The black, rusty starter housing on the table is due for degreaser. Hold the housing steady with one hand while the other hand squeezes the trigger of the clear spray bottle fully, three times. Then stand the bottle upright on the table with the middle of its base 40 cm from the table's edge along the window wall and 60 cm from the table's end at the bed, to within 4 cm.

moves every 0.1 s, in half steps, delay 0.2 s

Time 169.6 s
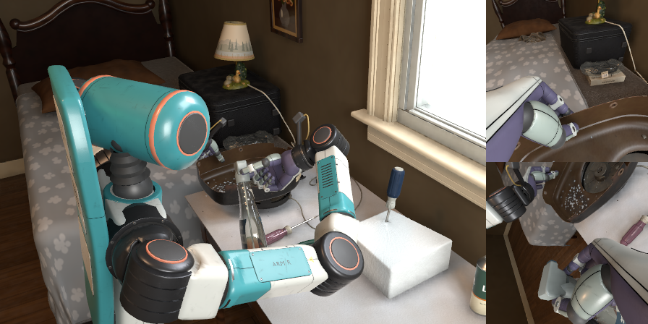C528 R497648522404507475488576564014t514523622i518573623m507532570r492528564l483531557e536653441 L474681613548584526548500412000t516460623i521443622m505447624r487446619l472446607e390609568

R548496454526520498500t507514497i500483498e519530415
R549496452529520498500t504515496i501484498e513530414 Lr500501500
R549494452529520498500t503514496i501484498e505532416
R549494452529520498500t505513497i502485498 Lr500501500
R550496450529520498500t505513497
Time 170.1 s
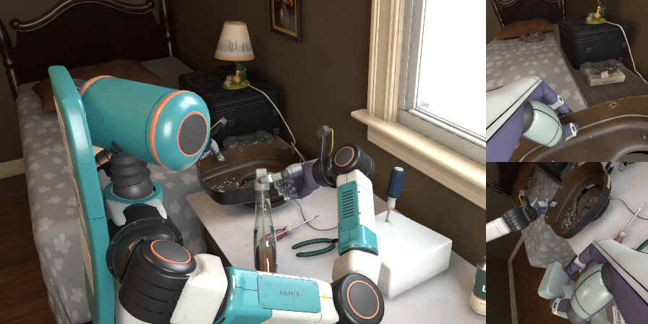C528 R510648511401513495504557582018t516521622i514576623m507532569r492528564l483531556e541661421 L474681613548584526548500412000t516460622i521442622m504446624r488446619l472446607e390610568

R550498450530522496500
R549496452530522496500t505513497
R549496452529520498500
R549498452529520498500t504513497
R546500454527518497500i501486499 L501498498
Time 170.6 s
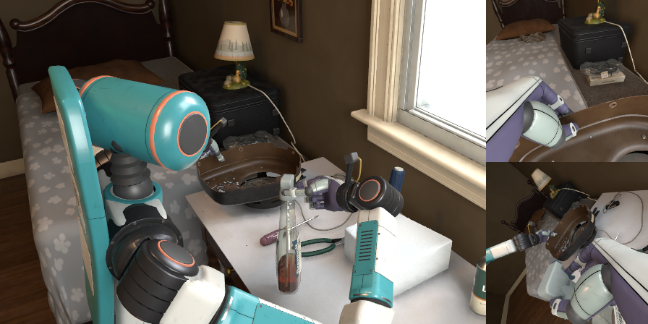C528 R524647498403515520523531592019t516520622i514576623m507532569r492528564l483531556e538671400 L474681613548584526548500412000t516460622i521442622m504446624r488446620l472446607e390609568

R541502459526518498500t502513498
R533510468521514500500
R522518476514508499500 Lt501493497
R511520488507504499500 Lt500497499m500503499r500501500
R503520495503502499500 Lt500501500m500499500r500499500
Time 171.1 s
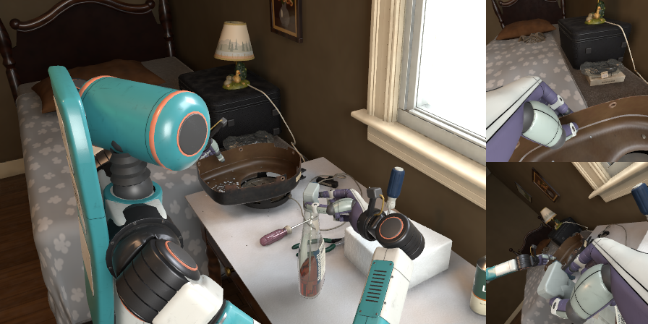C528 R536649488408510538539508592018t517521623i514576623m507532569r492528564l483531556e530679386 L475681613548584526548500412000t515459622i521442622m504446624r488446620l472446607e390610568

R501514498 Li500499500l500499500
R500506500t501513497 Lt500501500r500499500
L498500499t500501500i500498501m500499500r500499500l500498500
R498500499502500501500 Lt500502500i500497501m500498500r500498500l500497500
Lt500506500i500494501m500494499r500493500l501496500
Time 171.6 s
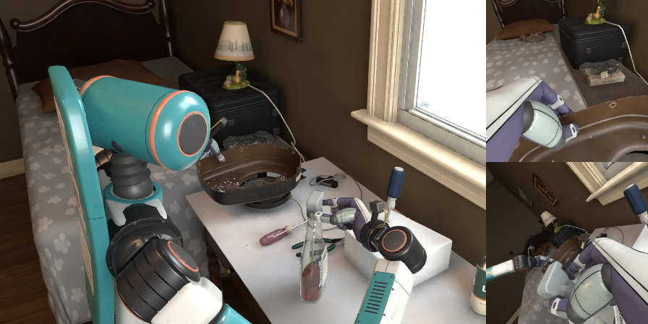C528 R537653487409510540540506591018t517521623i514576623m507532569r492528564l483531556e527682384 L475681613548584526548500412003t515461622i521442622m504444624r488445620l472446607e390610568

Rt499512497i502485499 Lt500508500i500492501m500491499l498488501
Lt500511499i500490500m500489499r500488500l500490501
Lt500511499i500488500m500489499r500489500l499488500
R500500500i502488499 L500498500t500511500i500488500m500489500r500489499l500489499
Rt500507499i501495500 Lt500508500i500493499m500493500r500492499l501491499
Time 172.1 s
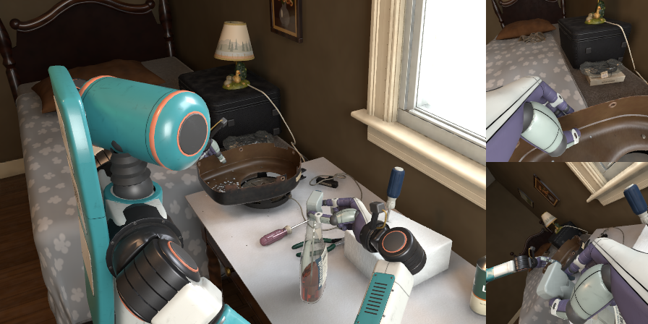C528 R537653487409509540540505591019t517519623i514574623m507532569r492528564l483531556e527682385 L475682613548584526548500412023t515470622i521432624m504434623r488434620l472434608e390610568

Rt500501500i500501500r500500501 Ll501493499
R498500499t499500500r500499500 Li500502499r500498500
Rt500499500i500501500r500500499
Ri500501500r500500499
Rt500499500i500501500
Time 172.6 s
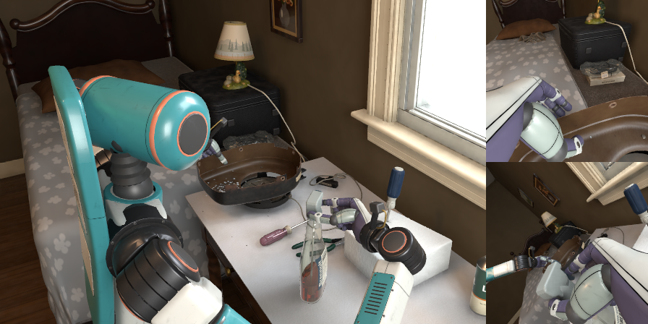C528 R537653487409509540540505591021t517518623i514576623m507532569r493528564l483531557e527682385 L475681613548584526548500412041t515480622i521424623m504425623r488425619l473423607e390610568

Rt500496500i500505500m500500502r500500501l500500502 L498500499
Rt499493499i500509499m500501507r499501505l500500506
Rt499491499i501511499m500500509r499501506l500499507
Rt499490499m499503513r499502510l499501507 L500498500
Rt499493500i500504500m499503510l500501504
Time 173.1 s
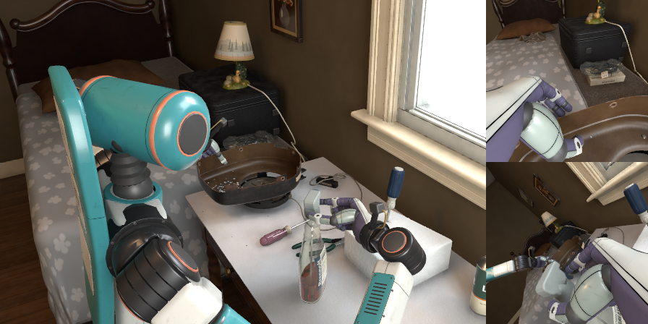C528 R537653487409509540540505591030t516513622i515583623m507533573r492529567l483531560e527682385 L475682613548584526548500412040t515480622i521425623m504425623r488425619l473423607e390610568

Rt499497500i500501500m499503508r499502506l500501503 Lm500499500r500499500
R503498499t499496500i500503500l500501506 L498492499t500504500i500496500m500496500r500496500l500496499
R506500497t499493500i500506499m500501502r500501502 L495482497t500508500i500493500m500493500r500492500l500493499
R516498493t500490500i500508498 L490462492t500511500i500490500m500490500r500490500l499491498
R526494487t500492500i500508498l500501502 L486438488t500512500i500490500m500489500r500489500l499490497
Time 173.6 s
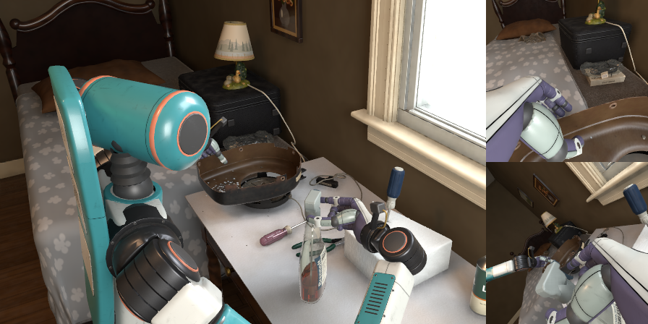C528 R537653487409509540540505591044t515504622i515590622m506536586r491531577l482531568e527682385 L474680613548584526548500412044t515482622i521423623m504423623r488422619l473421607e390609568

R536486481 L484420480t500512500i500489499m500488500r500489500l500491497
R545480477 L481412472t500511500i500489498m500488500r500490500l500492497
R551476478 L483426472t500511500i500489498m500489500r500489500l500492497
R549472477 L487448482t500511500i500489497m500489500r500488500l500492496
R539478483 L494472490500500500500t500510500i500491498m500491500r500490500l500492496
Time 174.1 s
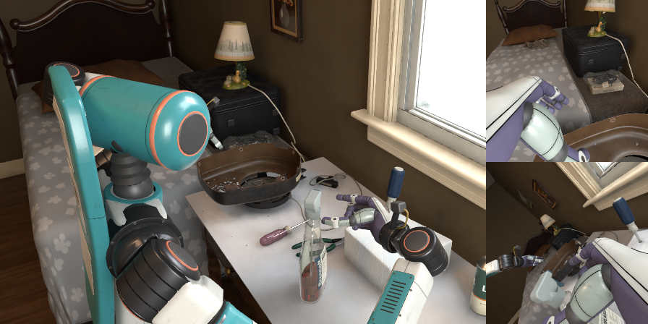C528 R547650483409509540540505591057t515495622i515599620m506536586r492531578l482532570e530679385 L470662608548584526549500413078t515499622i521407622m504406623r487406619l472407603e384597562

R527484488 L497488496
R516490493 Lt500503500
L500500500
hold
hold
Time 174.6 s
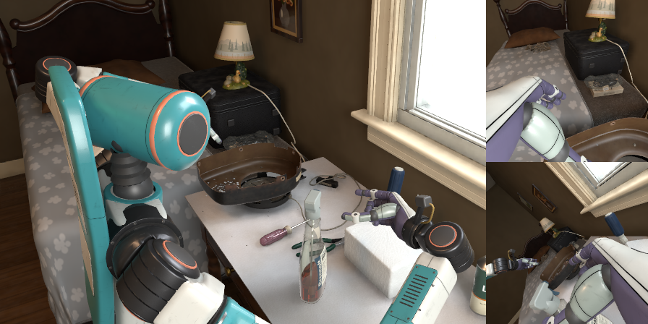C528 R555645479409509540540505591058t515495622i515599620m506536586r492531578l482532570e534674386 L469656606548584526549500413093t515510622i521396619m504395623r487395619l472398598e382592558

hold
hold
hold
hold
hold
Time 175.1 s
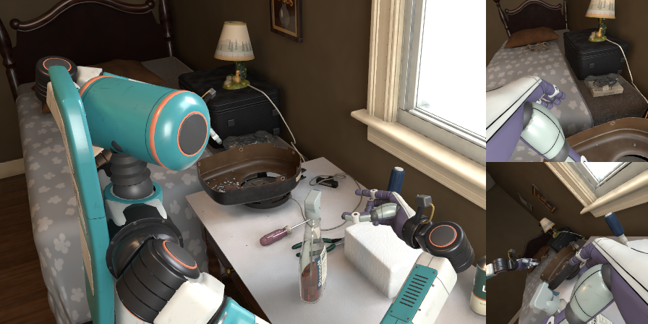C528 R555645479409509540540505591058t515495622i515599620m506536586r492531578l482532570e534674386 L469656606548584526549500413093t515510622i521396619m504395623r487395619l472398598e382592558

hold
hold
hold
hold
hold
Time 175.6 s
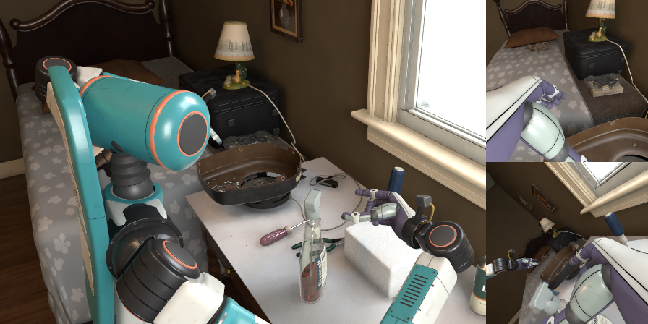C528 R555645479409509540540505591058t515495622i515599620m506536586r492531578l482532570e534674386 L469656606548584526548500413093t515510622i521396619m504395623r487395619l472398598e382592558

hold
hold
hold
hold
hold
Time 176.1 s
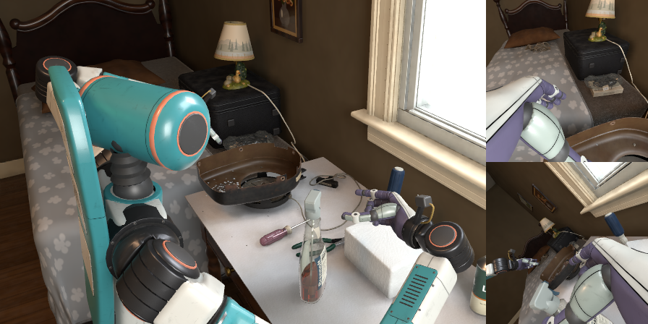C528 R555645479409509540540505591058t515495622i515599620m506536586r492531578l482532570e534674386 L469656606548584526548500413093t515510622i521396619m504395623r487395619l472398598e382592558

done
